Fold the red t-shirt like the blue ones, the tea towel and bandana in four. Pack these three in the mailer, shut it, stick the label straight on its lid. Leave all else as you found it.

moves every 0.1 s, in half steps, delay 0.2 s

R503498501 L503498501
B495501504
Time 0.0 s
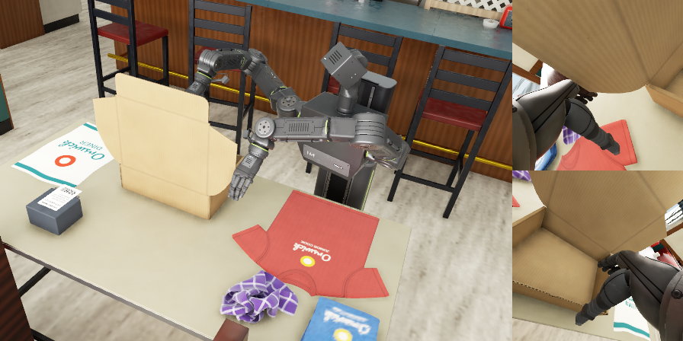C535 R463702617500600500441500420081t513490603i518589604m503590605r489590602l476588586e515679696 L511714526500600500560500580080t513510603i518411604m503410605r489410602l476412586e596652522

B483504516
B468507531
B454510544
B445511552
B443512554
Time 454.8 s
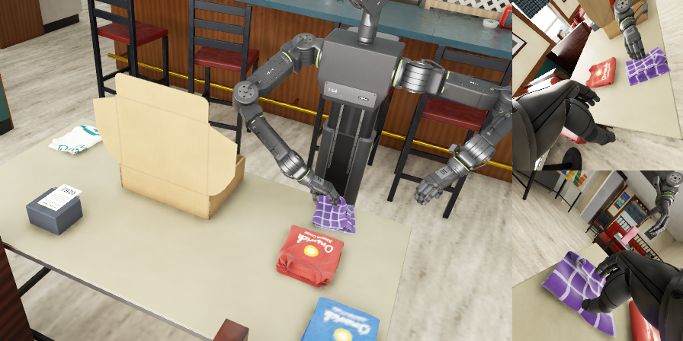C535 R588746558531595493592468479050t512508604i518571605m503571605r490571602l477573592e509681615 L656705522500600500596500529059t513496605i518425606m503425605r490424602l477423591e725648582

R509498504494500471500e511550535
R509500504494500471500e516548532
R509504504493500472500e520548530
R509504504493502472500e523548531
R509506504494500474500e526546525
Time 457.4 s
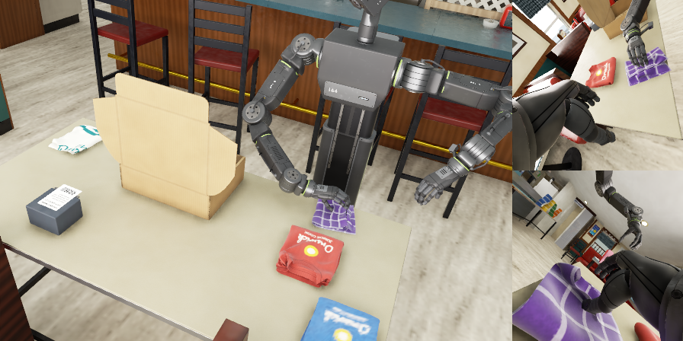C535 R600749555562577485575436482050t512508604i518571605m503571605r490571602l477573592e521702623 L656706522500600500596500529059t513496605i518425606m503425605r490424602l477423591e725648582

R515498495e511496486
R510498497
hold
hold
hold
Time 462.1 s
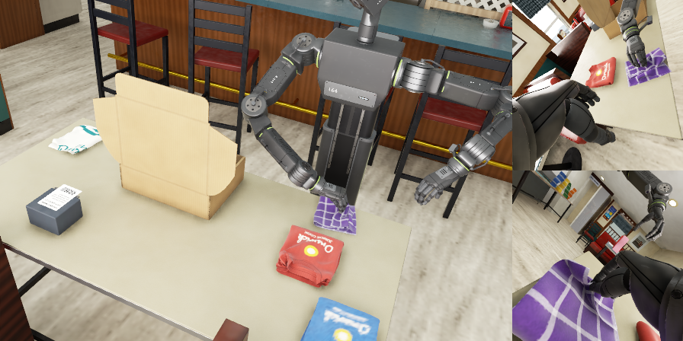C535 R602749555540591491588459479000t513536605i515543605m505539606r490538602l477540592e518690613 L655706522500600500596500529059t513496605i518425606m503425605r490424602l477423591e725648582

R514476497506498530500
R514476497507498532500
R517478498507500532500
R517480498507500532500
R517484498507500528500
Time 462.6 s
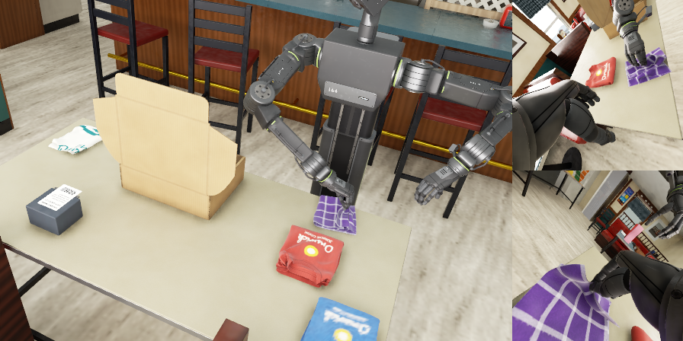C535 R604744554519598496596481478000t513536605i515543605m505539606r490538602l477540592e522667597 L656706522500600500596500529059t513496605i518425606m503425605r490424602l477423591e725648582

R515486499506500526500
R513490498504500521500e547456474
R509490500504500516500e532470484
Re518490491
hold
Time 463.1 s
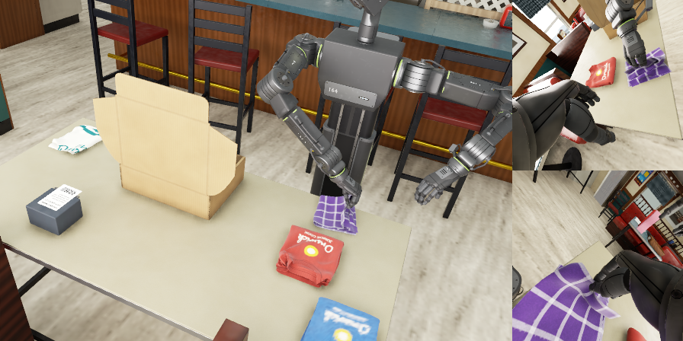C535 R607742553502600500597498477000t513536605i515543605m505539606r490538602l477540592e533654589 L656705522500600500596500529059t513496605i518425606m503425605r490424602l477423591e725648582

hold
hold
hold
R504500503499500503500
R507500501501500506500e517500494
R513502500502500513500e532496488
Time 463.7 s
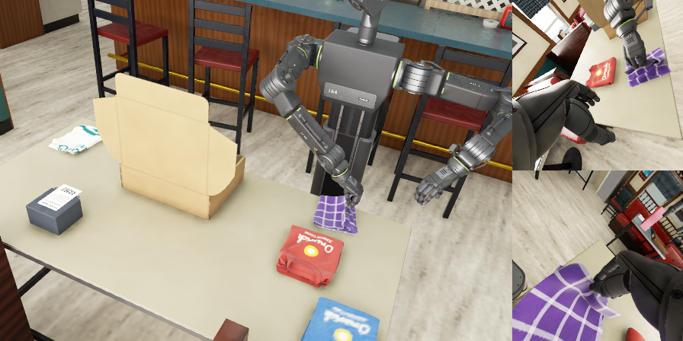C535 R607742553500600500597500477000t513536605i515543605m505539606r490538602l477540592e534653588 L655705522500600500596500529059t513496605i518425606m503425605r490424602l477423591e725649582

R520504499504500521500e545496486
R527508500505500527500e561496483
R530510498506500530500e570502483
R530514498507500532500e569516485
R529516499508500534500e571520489
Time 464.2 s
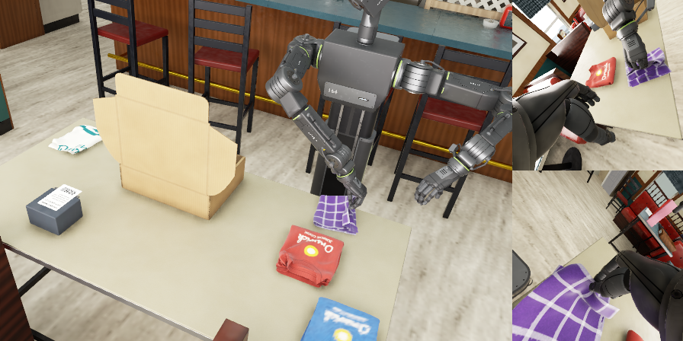C535 R610742553491600502597510477000t513536605i515543605m505539606r490538602l477540592e540652586 L656705522500600500596500529059t513496605i518425606m503425605r490424602l477423591e725649582

R527520500507500535500e566532493
R525520501507500535500e570534496
R521522503505500531500e564540499
R517518503506500529500e555540503
R513516503505500522500e543540505
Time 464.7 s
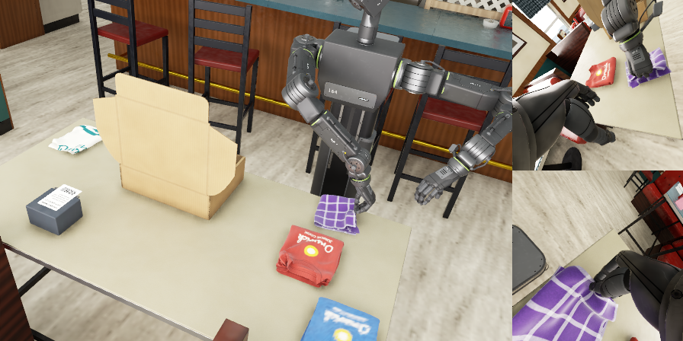C535 R615746552468594508592533478000t513537604i515544606m505539606r490538602l477540592e553656584 L656706522500600500596500529059t513496605i518425606m503425605r490424602l477423591e725649582

R508512503503500514500e531530504
R504506503500500509500e515520503
hold
hold
hold
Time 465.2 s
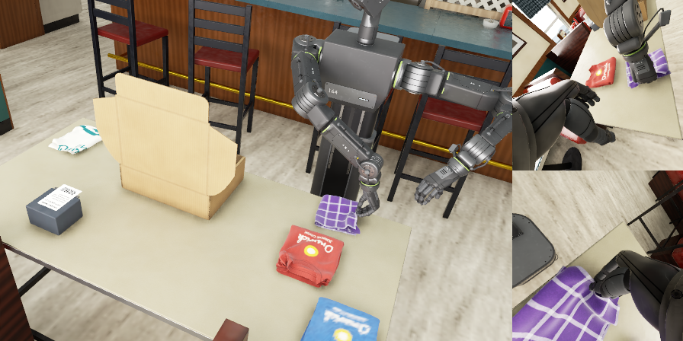C535 R617749552455589511586546480000t513537604i515544606m505539606r490538602l477540592e561662584 L656706522500600500596500529059t513496605i518425606m503425605r490424602l477423591e725649582

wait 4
Rt502522489
Rt501515493i502490496m499497497r499504501l499504501
Rt500498498i502502499m498509499r499512501l498513501
Rt499484500i502514500m499518500r498522502l499518500
Rt499481500i501518500m499519500r500515500l500519500
Rt499482501i501516500m499515500r501508499l501511499
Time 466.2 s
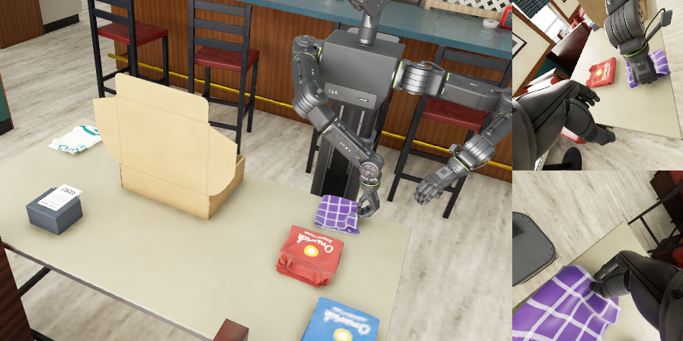C535 R617749552454588511586547480000t513534603i517547605m504546605r488549603l475550593e561663584 L656706522500600500596500529059t513496605i518425606m503425605r490424602l477423591e725650582

Rt500492501i501506500m499506500r502504498l501506499
Rt500498500m500502500
Ri500498500r500503500
Rt500501500
hold
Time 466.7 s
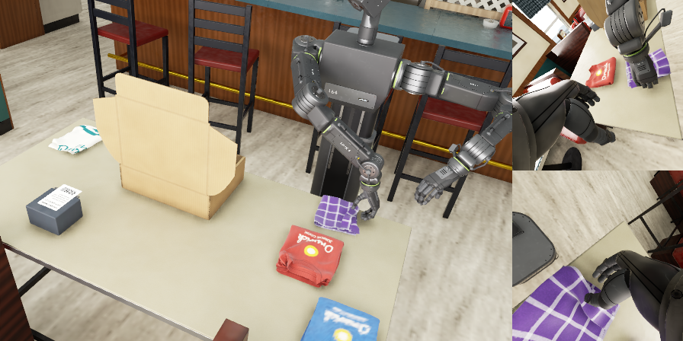C535 R617749552454588511586547480029t513518604i518560605m503560605r490560602l476562592e561663584 L656706522500600500596500529059t513496605i518425606m503425605r490424602l477423591e725650582

hold
R505498502
R513496500
R520494499e516516505
R521492498501500497500e513520504
R521490498500500496500e509520504
R520490499e507518505
R519488497497500495500e506514504
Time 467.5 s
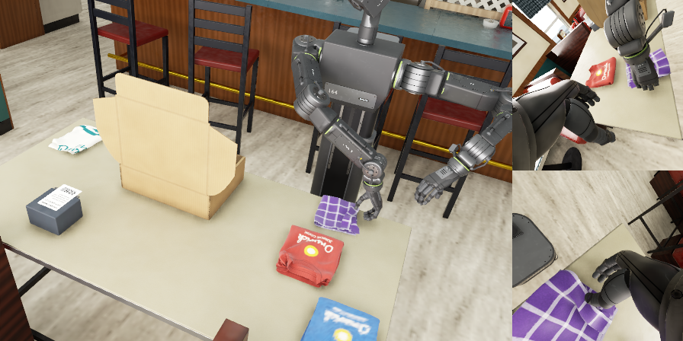C535 R620749552454588511586547480029t513519605i518560605m504560605r489560602l476562592e563664585 L656705522500600500596500529059t513496605i518425606m503425605r490424602l477423591e725649582

R517488498e506514504
R513490500498500496500
hold
hold
R499498503
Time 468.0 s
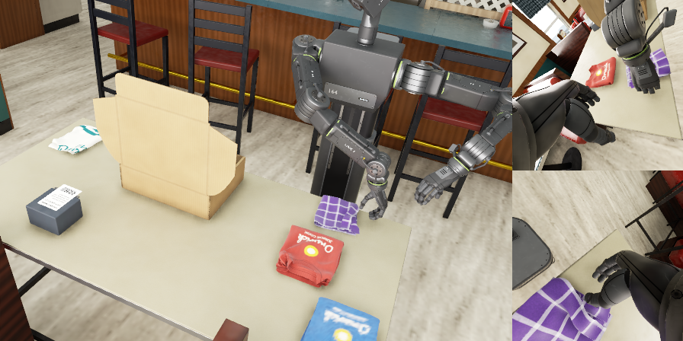C535 R624747551457590510587544479029t513519605i518560605m504560605r489560602l476562592e564667586 L656706522500600500596500529059t513496605i518425606m503425605r490424602l477423591e725650582

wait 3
R498492501498502496500t500498500i500503500m500502500r500503500l501502500
R496480500498506492500t500492500i500508500m500508500r500508500l501506500e479500499
R492462497495512487500t500487500i500513500m500513500r500513500l500513500e457498499
R486446494493518481500t500483500i500517500m500517500r500515500l500514499e437502503
R481436489492526475500t500481500i500518500m500518500r500518500l500514497e422504506
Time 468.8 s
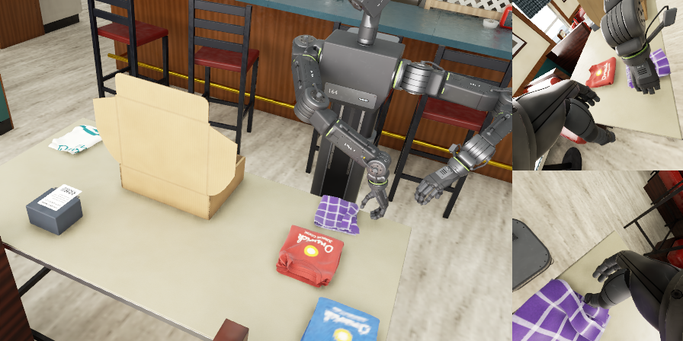C535 R624746551459590510588543478033t513517605i518562606m504562605r489563602l477564592e563667585 L656706522500600500596500529059t513496605i518425606m503425605r490424602l477423591e725650582

R476434488490530471500i500514500m500514500r500514500l500511496e414510512
R467442488486536473500t500492499e411516519
R459450490485540474500
R449458492485542479500
R441462494483542480500t500499500
